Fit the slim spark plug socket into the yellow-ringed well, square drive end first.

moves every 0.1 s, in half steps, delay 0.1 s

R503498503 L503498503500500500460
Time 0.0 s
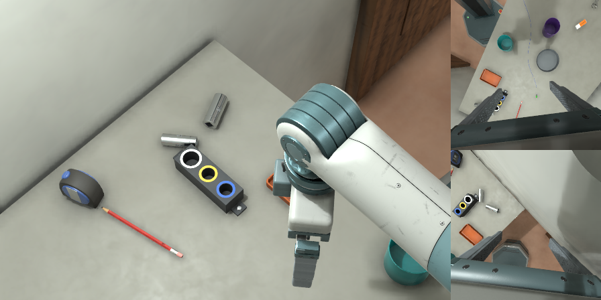C560 R501738490500600500512500599128e569688539 L515727351500600500488500401128e581671299

L495502513502488500460
L483508531504470499460
L464518556506446499460
L448528581509424498460
L434538598511408498487
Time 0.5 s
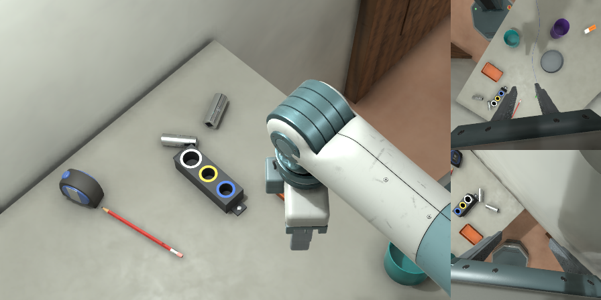C560 R501738490500600500512500599128e569688539 L510729357500600503510503401037e577672303

L427546609513400499500e433506576
L425552613514398501500e434510578
L424556615514398501500e435512582
L426560615514400501500e434520586
L426562615512402501500e438520591
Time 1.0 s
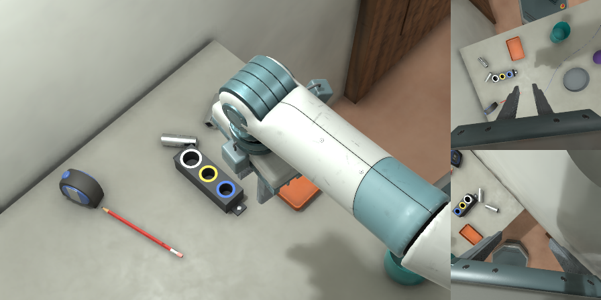C560 R501738490500600500512500599128e569688539 L495740378497599510570509429035e564673318

R502498500 L427564613512402501500
L427568611512402501500
L427570609514402501500
L428572607514402501500
L428574605514400501500
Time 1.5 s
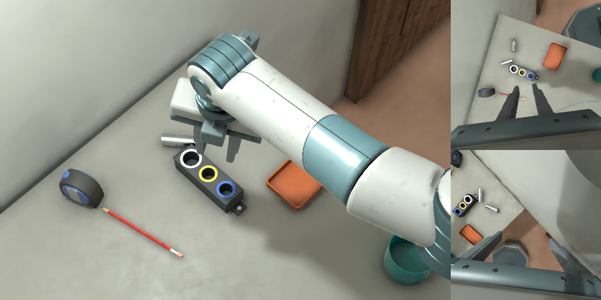C560 R501738490500600500512500599128e569688539 L480755401490598514599511494035e554678336

L431576602514398501500
L434578596514396501500e461540614
L438578591514396501500
L444578582512394503500
L448576573512394503500
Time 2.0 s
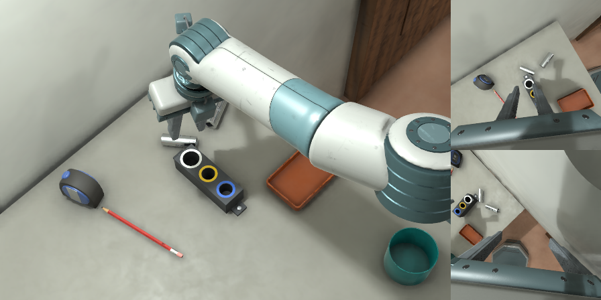C560 R501738490500600500512500599128e569688539 L468768418482598513584509554035e546686357

L456574562512394501500
L462570551514396501500
L472564537512404501500
L480554524512416503500
L489538512508436502500
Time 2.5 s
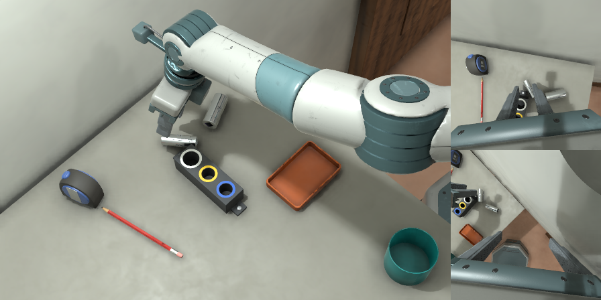C560 R501738490500600500512500599128e569688539 L460782428476597506532502595035e544694375

L495524505506456501500
hold
L500504500502488502500
L502500498
hold
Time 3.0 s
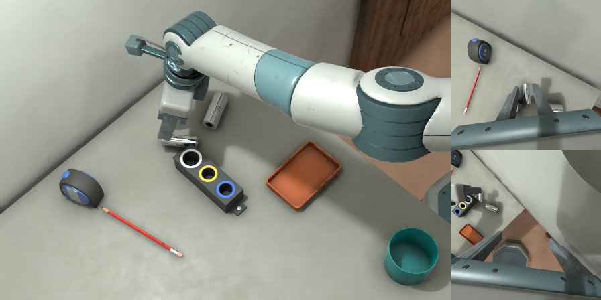C560 R501738490500600500512500599128e569688539 L459786429475597504513500599035e544697378

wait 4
L504496499
L507494497
hold
hold
hold
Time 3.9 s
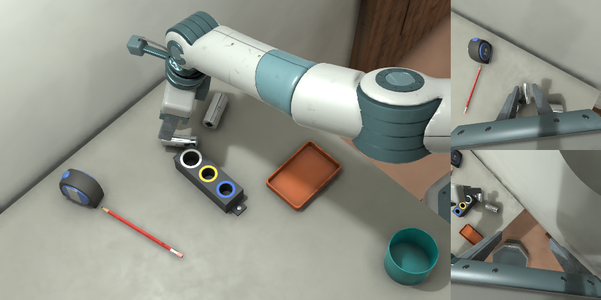C560 R501738490500600500512500599128e569688539 L460785428474597504513500599035e544696377

hold
L500518498
L497538497
L497556497
L494560499498498500500
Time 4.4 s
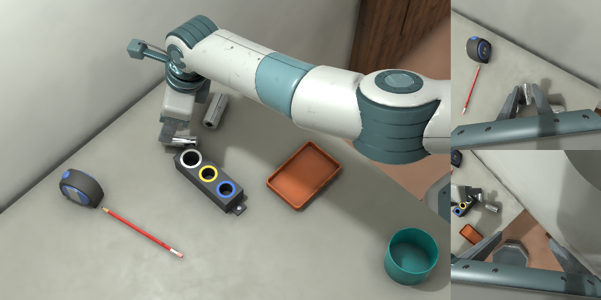C560 R501738490500600500512500599128e569688539 L459790428474597504513500599035e544699378

L496552499
L498538500
L500522500500500500500
L502510498
hold
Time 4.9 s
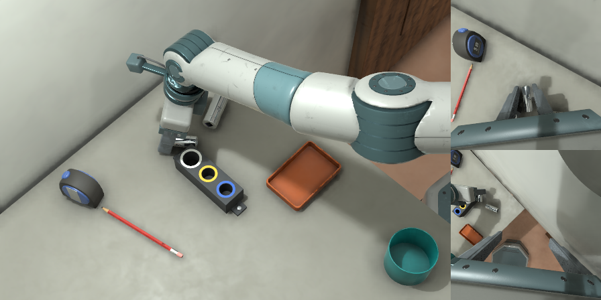C560 R501738490500600500512500599128e569688539 L458798428475597503512500599035e544706382

hold
L504498499500500502464
hold
hold
L504498499500500500500
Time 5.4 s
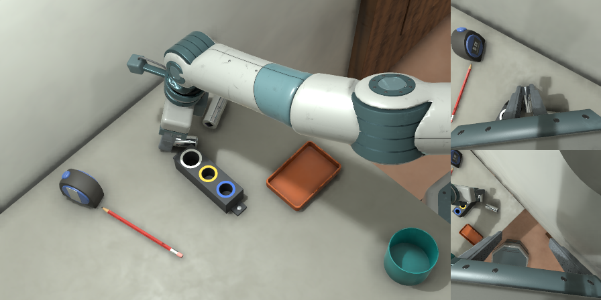C560 R501738490500600500512500599128e569688539 L458798428474597503512500599021e544706382

hold
hold
hold
L506480499500496500500
L513462499500490500500
L528436494500480500500
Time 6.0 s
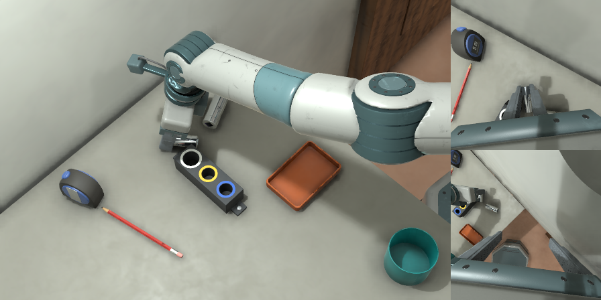C560 R501738490500600500512500599128e569688539 L459796428475597502511500599021e544704381

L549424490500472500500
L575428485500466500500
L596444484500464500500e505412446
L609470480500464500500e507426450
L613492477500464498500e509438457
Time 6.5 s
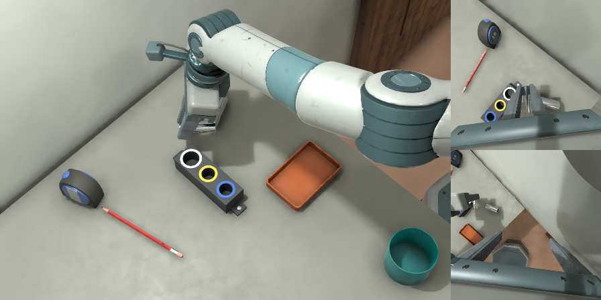C560 R501738490500600500512500599128e569688539 L471785426473596497490500600021e544687370

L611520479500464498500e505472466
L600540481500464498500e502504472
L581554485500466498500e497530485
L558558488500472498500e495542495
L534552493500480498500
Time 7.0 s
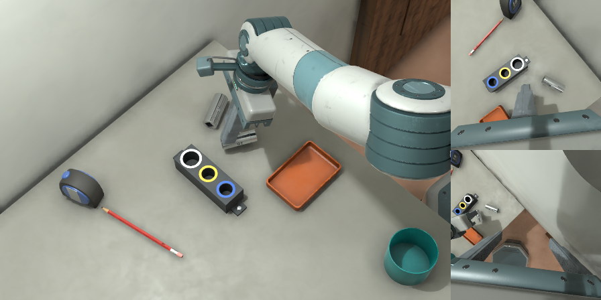C560 R501738490500600500512500599128e569688539 L489792423475596492468500595000e545685364

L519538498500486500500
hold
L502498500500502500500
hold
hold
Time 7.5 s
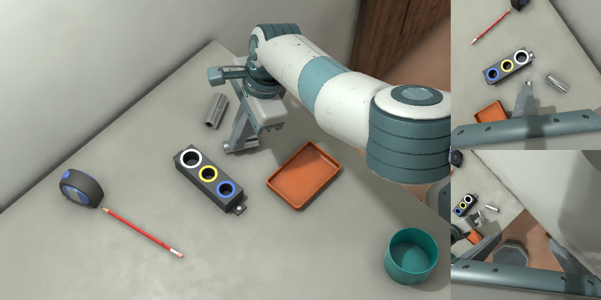C560 R501738490500600500512500599128e568688539 L490793423474596491463499593000e545687364

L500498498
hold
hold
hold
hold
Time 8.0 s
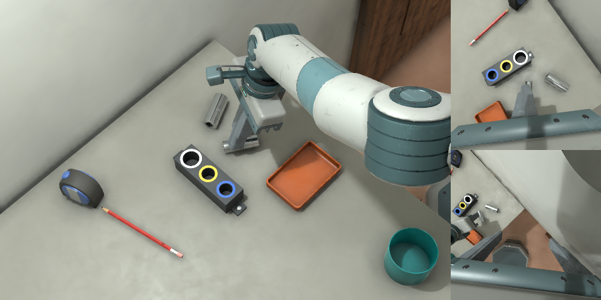C560 R501738490500600500512500599128e569688539 L490793423475596491464499593000e545686364

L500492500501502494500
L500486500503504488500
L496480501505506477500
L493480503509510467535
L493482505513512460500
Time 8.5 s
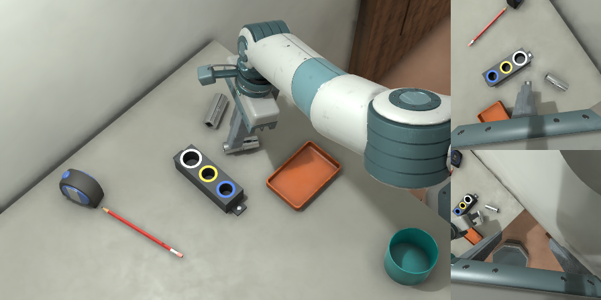C560 R501738490500600500512500599128e569688539 L489791423484599494467501594009e545688364

L492488507514514454500
L492492507514514454500
L494494507514514454500
L497496505513512460500
L501498504511510466500
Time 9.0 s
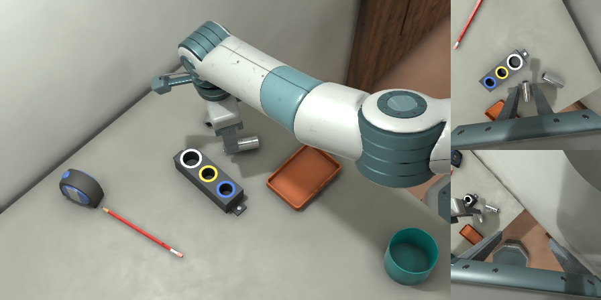C560 R501738490500600500512500599128e569688539 L487790424514599502475501597035e544699372

L503498503509506475500
L506498501505504485500
L504498499
hold
hold
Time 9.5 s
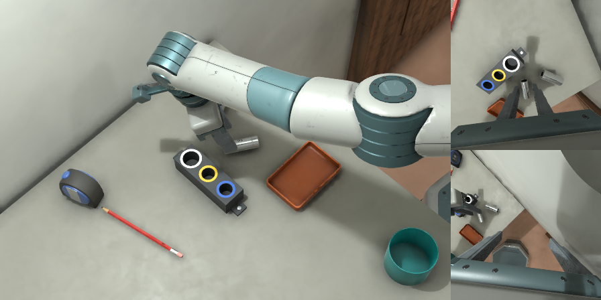C560 R501738490500600500512500599128e569688539 L487790424526596506478500598035e544705381

hold
hold
L505512497500502500500
L506524493
L506536493500502502500
L504538493500502502500
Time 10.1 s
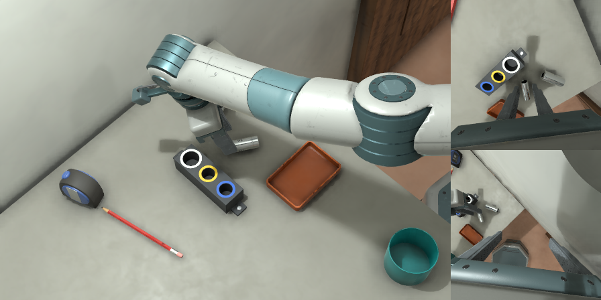C560 R501738490500600500512500599128e569688539 L487793424526596505479500598035e544707382

L505532495
L503522497
L504512499
L504506499
hold
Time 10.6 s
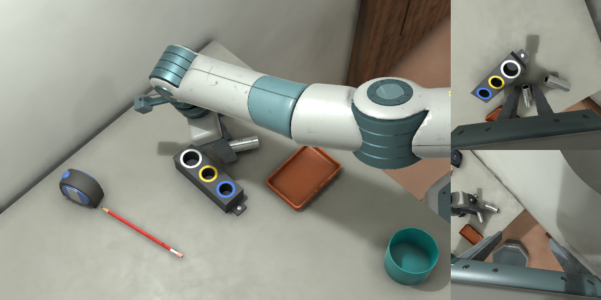C560 R501738490500600500512500599128e569688539 L487798423525597505480500598035e545710383

L504500499
hold
L504498499500500500465
hold
hold
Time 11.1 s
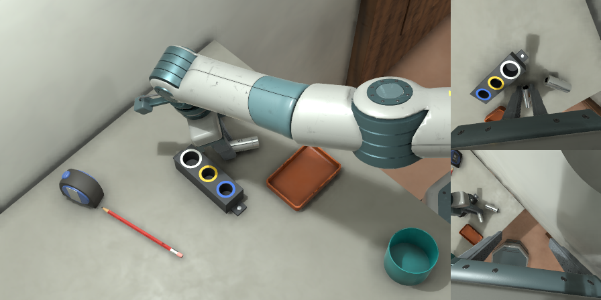C560 R501738490500600500512500599128e569688539 L487798423525597505480500598021e545711383

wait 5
L507496497
hold
hold
L506498499
hold
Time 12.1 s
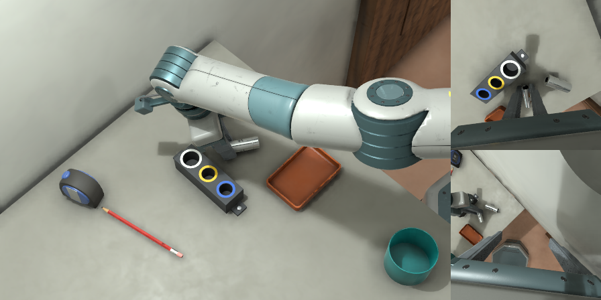C560 R501738490500600500512500599128e569688539 L487798423525597505480500598021e545711383

hold
L503478497496498507500
L501458494492496517500
L498434489488494528500
L497422485486492538500
L494418482484492544500
L490422479484492546500e509392449
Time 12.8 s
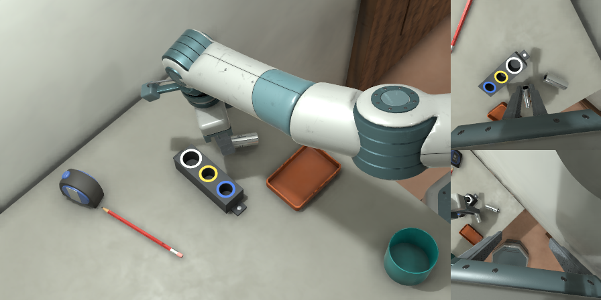C560 R501738490500600500512500599128e569688539 L486788421507600498476504597021e544695370

L487428477482490547500e511402468
L485434476482490547500e512412482
L483440474480490547500e514422493
L484446472480490547500e512436501
L482452470480490547500e509460498
